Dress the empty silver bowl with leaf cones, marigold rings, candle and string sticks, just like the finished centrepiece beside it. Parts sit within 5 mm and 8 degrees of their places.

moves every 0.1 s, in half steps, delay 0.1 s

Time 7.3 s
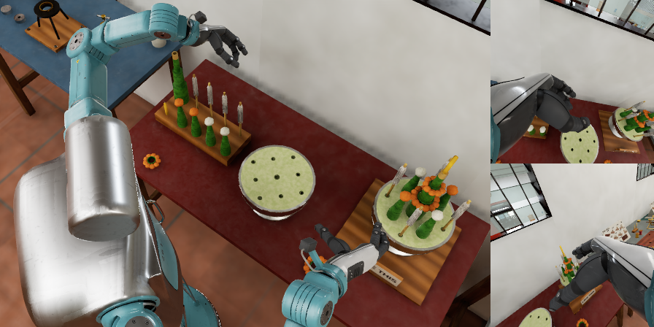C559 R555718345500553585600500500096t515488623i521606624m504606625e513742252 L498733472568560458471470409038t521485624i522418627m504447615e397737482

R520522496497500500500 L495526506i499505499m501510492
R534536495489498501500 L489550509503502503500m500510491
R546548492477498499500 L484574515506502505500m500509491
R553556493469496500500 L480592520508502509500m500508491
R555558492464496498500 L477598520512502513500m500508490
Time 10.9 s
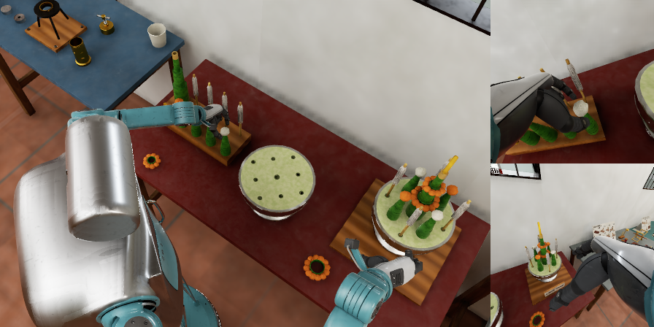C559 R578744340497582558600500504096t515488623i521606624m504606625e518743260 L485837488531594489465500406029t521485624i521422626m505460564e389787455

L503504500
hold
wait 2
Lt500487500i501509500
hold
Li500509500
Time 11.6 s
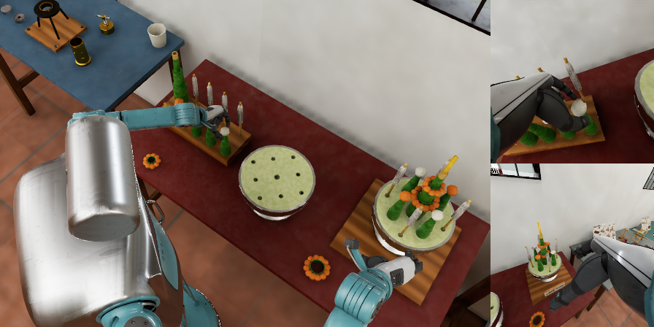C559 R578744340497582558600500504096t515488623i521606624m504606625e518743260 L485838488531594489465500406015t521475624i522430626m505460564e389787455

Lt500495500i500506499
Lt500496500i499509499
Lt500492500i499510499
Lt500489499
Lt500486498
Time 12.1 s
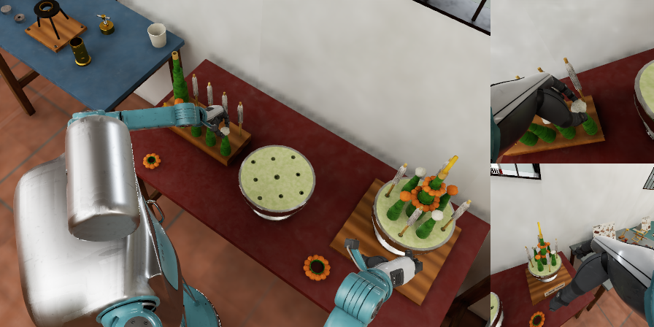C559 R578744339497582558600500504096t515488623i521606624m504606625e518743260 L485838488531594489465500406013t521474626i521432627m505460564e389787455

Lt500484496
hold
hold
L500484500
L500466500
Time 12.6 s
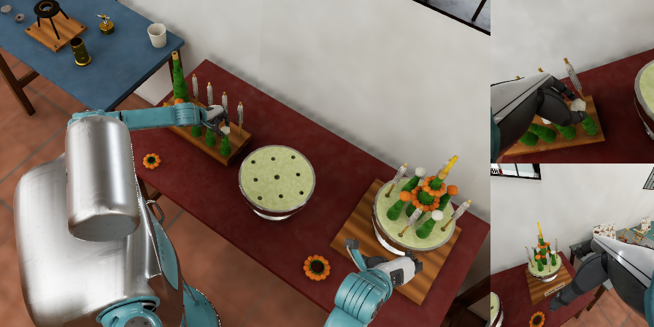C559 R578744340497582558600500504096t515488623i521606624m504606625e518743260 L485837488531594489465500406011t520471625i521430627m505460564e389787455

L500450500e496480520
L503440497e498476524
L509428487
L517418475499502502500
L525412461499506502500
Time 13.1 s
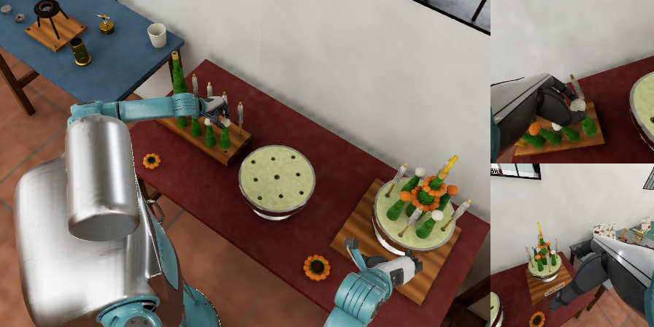C559 R578744340497582558600500504096t515488623i521606624m504606625e518743260 L487820485531594488464500407011t520471625i521430627m505460564e390782460

L532410451500508500500
L534414445500510500500
L537416442500512500500e553486527
L542424439500514500500
L549434434499514502500
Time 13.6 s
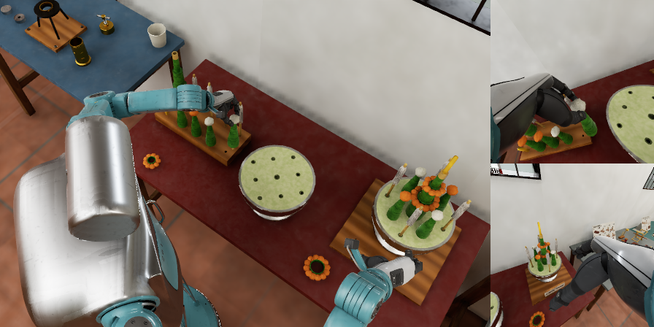C559 R578744340497582558600500504096t515488623i521606624m504606625e518743260 L496798471530594486456501410011t520471625i521430627m505460564e402779467

L557456428497514500500
L564476423498514499500
L568496421500514500500
L569508420500514500500
L572516419498514499500
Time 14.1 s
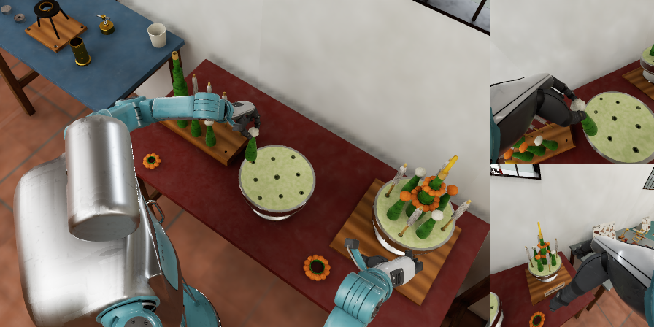C559 R578744340498582558600500504096t515488623i521606624m504606625e518743260 L514793449527595482444500417011t520471625i521430627m505460564e425783462

L572520419498512499500
L568522421500508500500
L561520429500506500500
L546514447
L529508467
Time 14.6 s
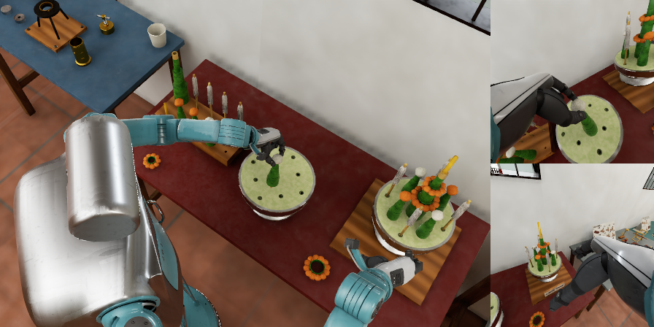C559 R578744339497582558600500504096t515488623i521606624m504606625e518743260 L529798431526595480439500420011t520471625i521430627m505460564e442787450

L514506483
L508502491e506496500
L504502495
hold
hold
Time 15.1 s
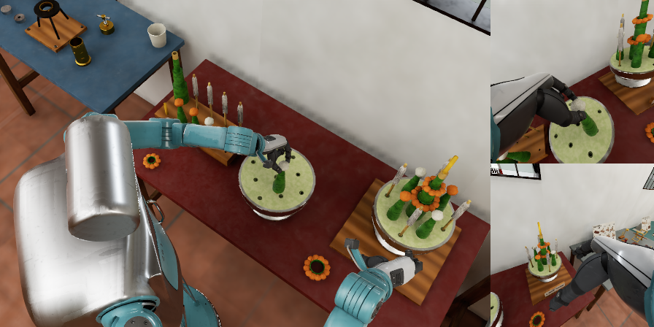C559 R578744340497582558600500504096t515488623i521606624m504606625e518743260 L530799430526594480440500420011t520471625i521430627m505460564e444787449

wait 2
L503500500
L507500498
L511500496
L511502496
L510504498
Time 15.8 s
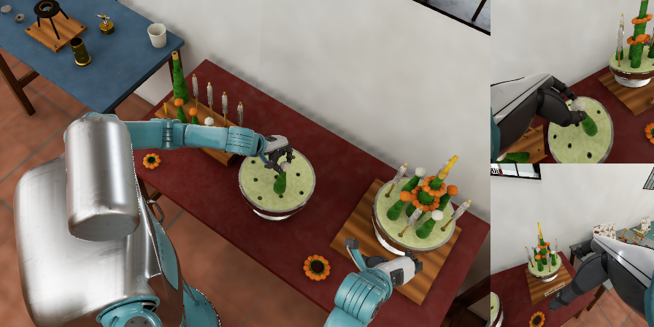C559 R578744340497582558600500504096t515488623i521606624m504606625e518743260 L532799429526594480440500420011t520471625i521430627m505460564e446787448

L508506497
L507508498
L504510498
L500512500
L500512500
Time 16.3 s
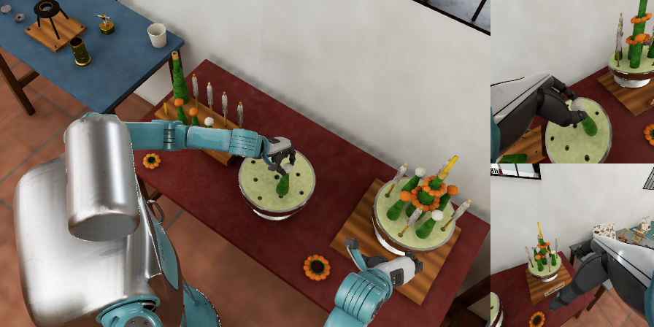C559 R578744340497582558600500504096t515488623i521606624m504606625e518743260 L533801428526594480439500420011t520471625i521430627m505460564e446787447

L498510499501500498500
L495510496503500497500
L494510495503500497500
L494510495503500497500
L494508495503500497500
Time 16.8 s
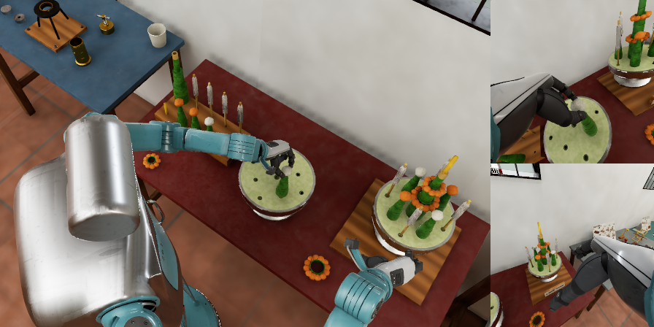C559 R578744340497582558600500504096t515488623i521606624m504606625e518743260 L533804428528594482439502420011t520471625i521430627m505460564e444789447

L495510496503500497500
L497512497503500497500
L498512499
L500510500
L500512500
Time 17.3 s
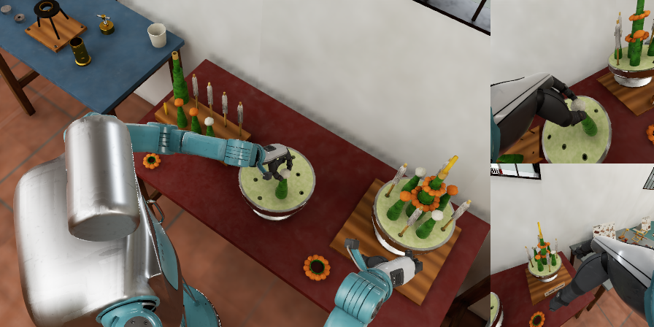C559 R578744340497582558600500504096t515488623i521606624m504606625e518743260 L532806427530594483440505421011t520471625i521430627m505460564e441790446

L500512500
L500512500
L500512500
L500512500
L500510500
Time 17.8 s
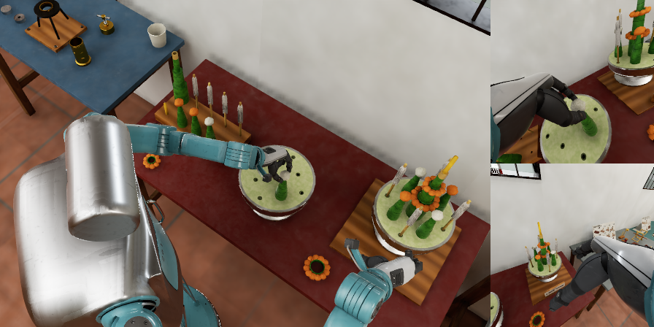C559 R578744340497582558600500504096t515488623i521606624m504606625e518743260 L532810427530594483440505420011t520471625i521430627m505460564e440791446

hold
hold
Lt503509500i500494500
Lt507517499i500490500
Lt510519499i500489500
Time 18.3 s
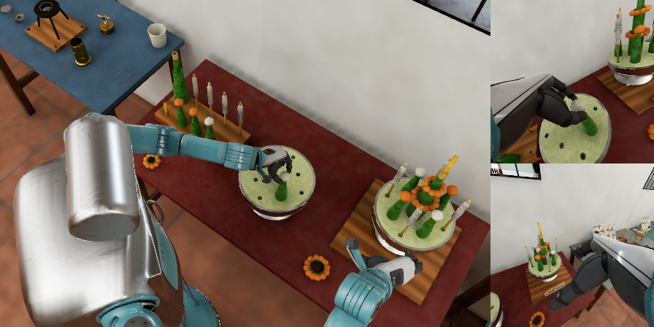C559 R578744340497582558600500504096t515488623i521606624m504606625e518743260 L532810427530594483440505420025t525481625i521423627m505460564e440791446

Lt503516499i500494500
Lt496503500i500500499
Lt493497501
Lt495495501i500502499
Lt498496500
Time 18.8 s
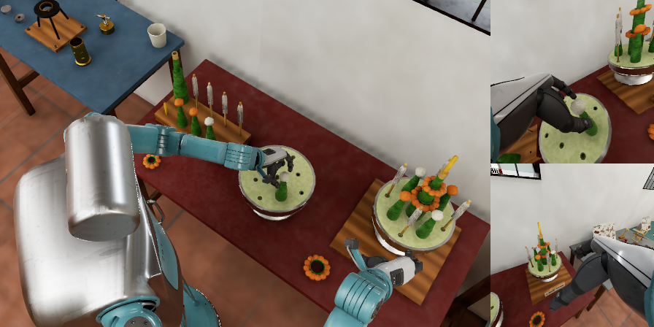C559 R578744340497582558600500504096t515488623i521606624m504606625e518743260 L532810427530594483440505420031t522487625i521422626m505460564e440791446

hold
hold
L483502514
L463504531500498500500
L440508551500492500500e439496540
L427508567499488502500
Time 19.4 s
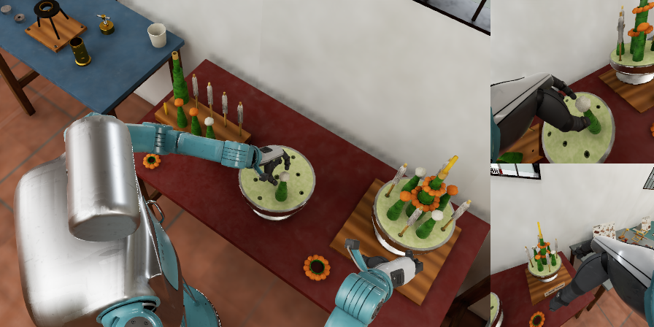C559 R578744340497582558600500504096t515488623i521606624m504606625e518743260 L525811433530594484441505419029t522485624i521422626m505460564e433791450

L418510577499480502500
L417512579499474502500
L417514579499468502500
L415514580499464502500e423482526
L417514582499460502500e425478523
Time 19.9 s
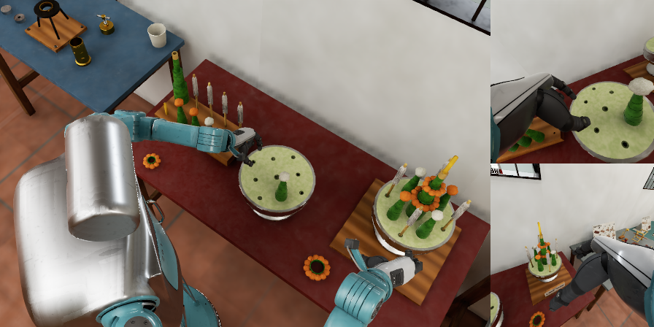C559 R578744340497582558600500504096t515488623i521606624m504606625e518743260 L504814453533594490462503407029t522485624i521422626m505460564e411788459

L418512580499460502500e429476518
L418512580500462500500e430474514
L417514579500462500500e433474511
L418514580499462502500e437472506
L418514580499460502500e442472503
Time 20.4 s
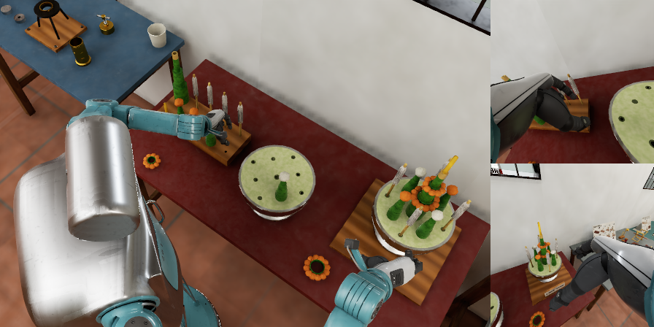C559 R578744340497582558600500504096t515488623i521606624m504606625e518743260 L484817472535594499493502400029t522485624i521422626m505460564e393781463

L418514580499460502500
L418516580500460500500
L420518581500464500500
L422520578500468500500e459486489
L432524570499474502500e465486491
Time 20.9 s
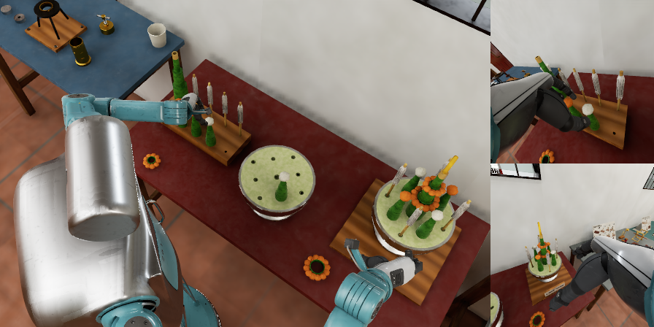C559 R578744340497582558600500504096t515488623i521606624m504606625e518743260 L463821494533594509526500403029t522485624i521422626m505460564e379776461

L445530561500482500500e477492490
L471540543502490501500
L492550528
L510550516500498500500
L513546509
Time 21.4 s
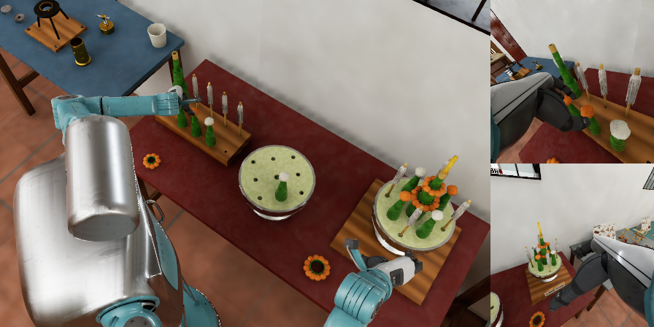C559 R578744340497582558600500504096t515488623i521606624m504606625e518743260 L455832506532594512537500407029t522485624i521422626m505460564e378777459

L513534503
L509524502
L504512501
L500506500
hold
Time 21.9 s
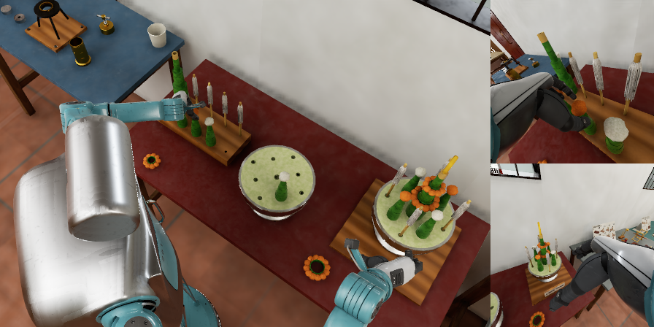C559 R578744340497582558600500504096t515488623i521606624m504606625e518743260 L457838507532594512537500407029t522485624i521422626m505460564e381780457

hold
hold
Lt499487500i501510500
hold
Li500510499
Li499506499
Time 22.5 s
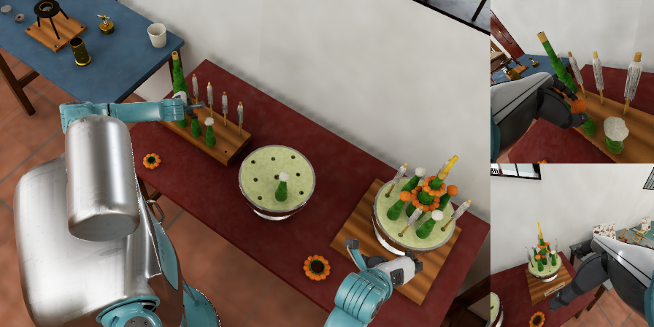C559 R578744340497582558600500504096t515488623i521606624m504606625e518743260 L457838507532594512537500407014t521474625i522430626m505460564e381780457

Lt500495500i499509499
Lt500493499i499510498
Lt500489498
Lt500487497
Lt500486497
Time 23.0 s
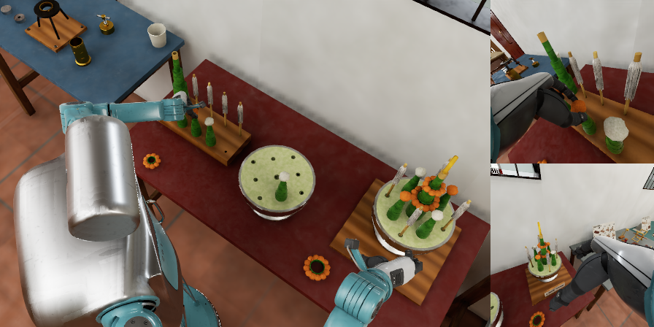C559 R578744340497582558600500504096t515488623i521606624m504606625e518743260 L457838507532594512537500407013t520474625i521433626m505460564e381780457

Lt501485496i500509498
hold
hold
L500482500e497488510
L500462500
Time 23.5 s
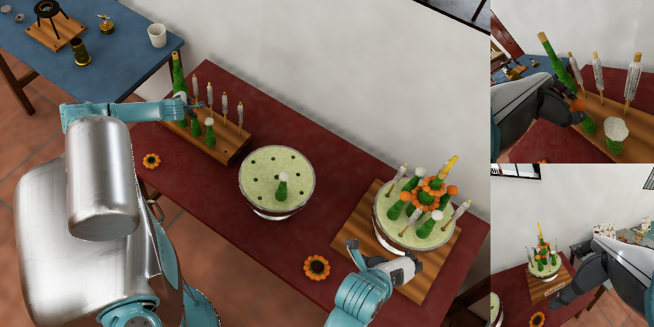C559 R578744340497582558600500504096t515488623i521606624m504606625e518743260 L457837507532594512537500407011t520472625i521431626m505460564e381780458

L500446500
L500440497
L494440482500502500500
L489446464500504500500e476478503
R500500500 L487454439500508500500e471482494
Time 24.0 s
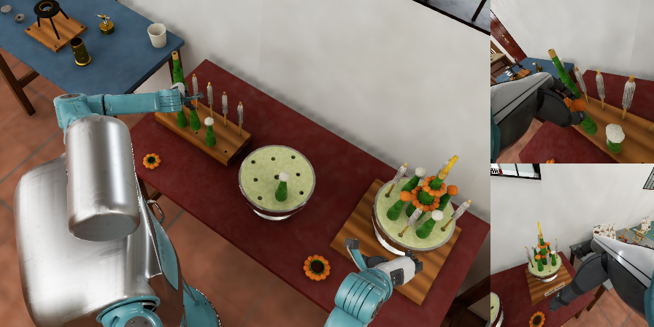C559 R578744340497582558600500504096t515488623i521606624m504606625e518743260 L455822503532594512536500407011t520472625i521431626m505460564e377774460

L492460420500512500500e474490488
L515464412500518500500e493496496
L540466416499522502500e520500514
L566464430499524502500e549504529
L584462443500526500500e572508536
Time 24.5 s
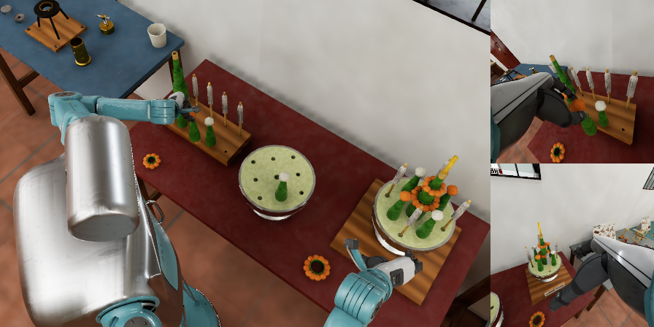C559 R578744340497582558600500504096t515488623i521606624m504606625e518743260 L464811481534594507519500402011t520472625i521431626m505460564e378773462

L595456457500526500500
L598452468500526500500
L599448474498526499500
L597448476498526499500
L599450474498526499500
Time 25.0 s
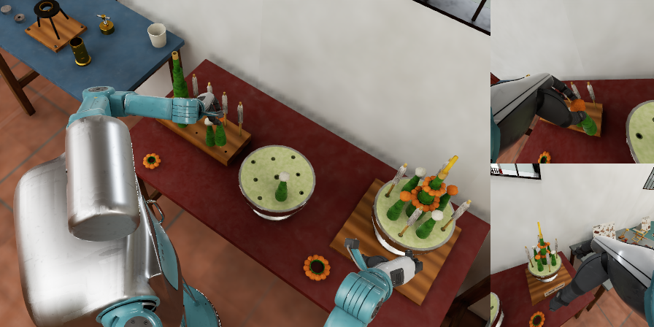C559 R578744340498582558600500504096t515488623i521606624m504606625e518743260 L487800474534594500498500400011t520472625i521430626m505460564e402777468

L601454471500524500500
L604464465498524499500
L602474461498524499500
L603490457500524497500
L603502454501522498500
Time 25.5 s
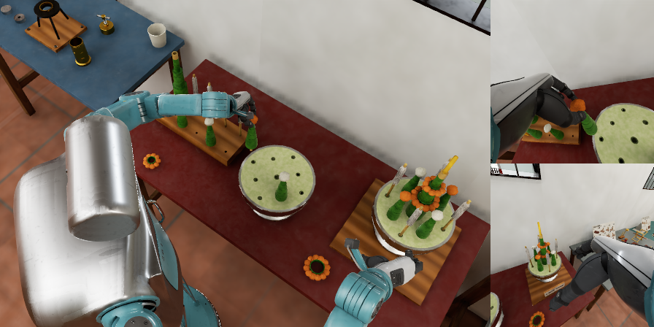C559 R578744340498582558600500504096t515488623i521606624m504606625e518743260 L516793463533594491475500403011t520472625i521430626m505460564e429779465

L601512453501520498500e580500468
L601518453500516497500e575498464
L597522454498510499500e573498458
L589522458498506499500e567498455
L566518467
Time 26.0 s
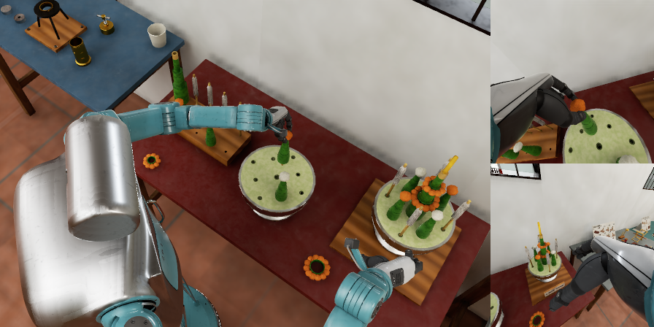C559 R578744340498582558600500504096t515488623i521606624m504606625e518743260 L540797451531594488464500407011t520472625i521430626m505460564e449779455

L542514478
L522508490500500497500
L511504496
L504502498
hold
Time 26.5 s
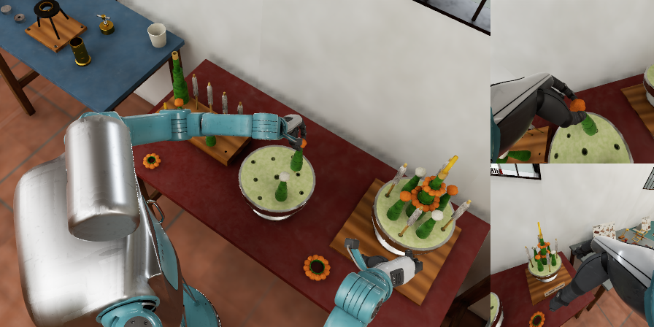C559 R578744340497582558600500504096t515488623i521606624m504606625e518743260 L545798449532594488464500407011t520472625i521430626m505460564e454778451

L501502498
hold
hold
hold
L503500500
L506500500
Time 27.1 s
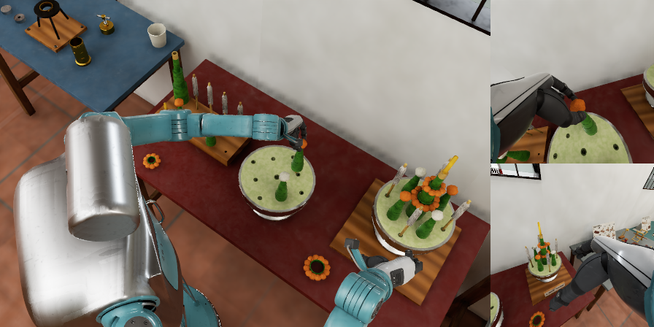C559 R578744340497582558600500504096t515488623i521606624m504606625e518743260 L545799449532594488464500407011t520472625i521430626m505460564e454779451

L508502499
L510504498
L507506498
L504508498
L502510501
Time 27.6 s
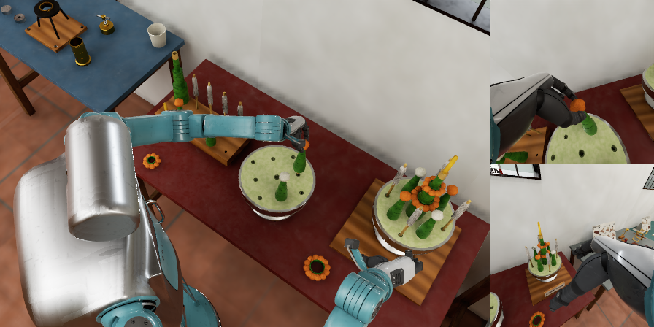C559 R578744340497582558600500504096t515488623i521606624m504606625e518743260 L547800448532594488464500407011t520472625i521430626m505460564e455778449

L500512500
L500512500
L500512500
L500510500
L500510497503500500500
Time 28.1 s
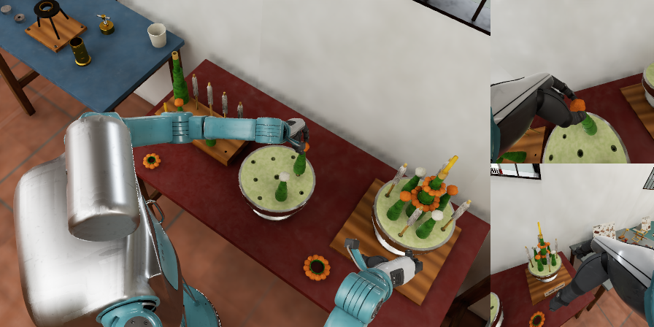C559 R578744340497582558600500504096t515488623i521606624m504606625e518743260 L547803448532594488464500407011t520472625i521430626m505460564e454780449

L500508494504500501500
L501508493
L501510496503500500500
L501512498
L501512498
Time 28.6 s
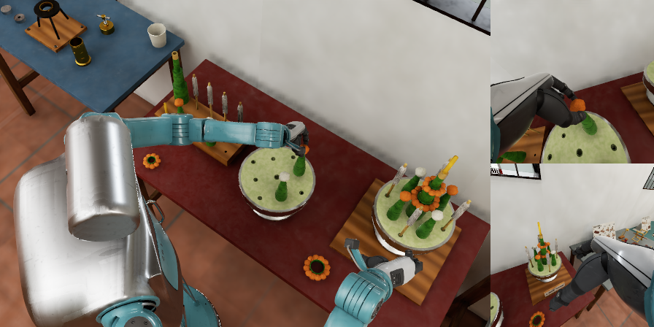C559 R578744340497582558600500504096t515488623i521606624m504606625e518743260 L547805448532594490464502407011t520472625i521430626m505460564e454780448

L500510497
L498510499
L500510500
L500512500
L500512500
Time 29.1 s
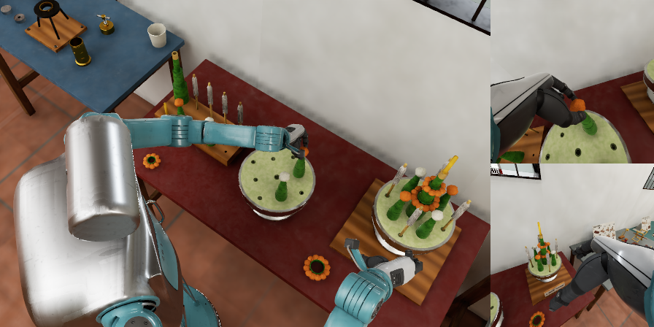C559 R578744340497582558600500504096t515488623i521606624m504606625e518743260 L547808447532594490464502407011t520472624i521430626m505460564e454781447

L500510500
L500510500
L500508500
hold
hold
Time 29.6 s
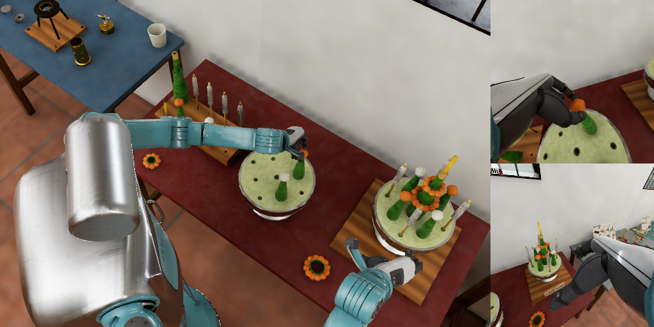C559 R578744340497582558600500504096t515488623i521606624m504606625e518743260 L547810447532594490464502407011t520471624i521430626m505460564e453782447

hold
hold
L499502502
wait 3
Lt505516500i500490500
Lt509519499
L502502501t510521499i499490500
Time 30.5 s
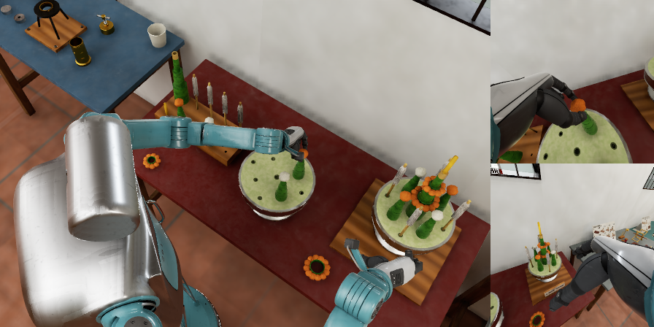C559 R578744340497582558600500504096t515488623i521606624m504606625e518743260 L547811447532594490464502407024t525481625i521424627m505460564e453782447

Lt501510499i500495499
Lt495499500i500500499
Lt493495501
L500500500t495495501i500502500
hold
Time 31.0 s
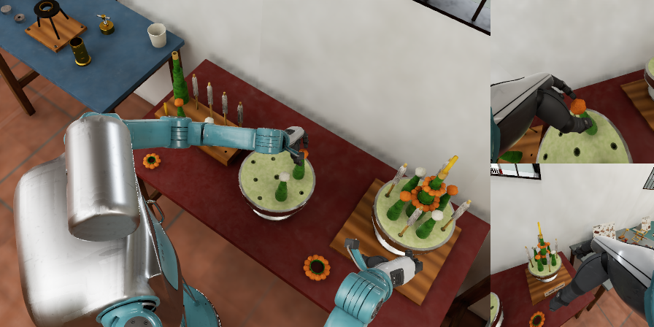C559 R578744340497582558600500504096t515488623i521606624m504606625e518743260 L547811447532594490464502407030t522486625i521422626m505460564e453782447

Lt499498500
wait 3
L481500510
L461498524e465502531
L441498547
L430500566
